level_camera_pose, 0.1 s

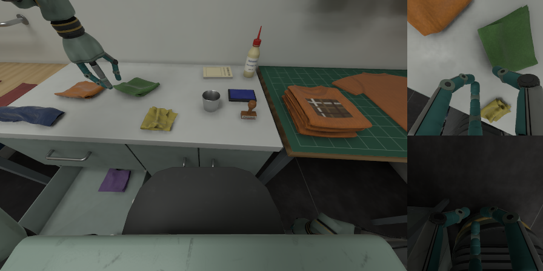R 418 784 34, 0 100 0, -50 0 -87, 24, tips 0 -20 147, 18 10 146, -17 10 147. L -338 264 440, 3 100 6, 40 -7 91, 26, tips 0 45 147, 8 -5 147, -8 -5 146. Base. Head 0 52. Camera 764, 0 79 62, 100 0 0
R604696259500600500450500413024t500500500i500500500m500500500 L416566360503600506540493591026t500500500i500500500m500500500 B500500500 E500500

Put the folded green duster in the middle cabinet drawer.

Ri501501500 L419569367503600505542494591026m500499501
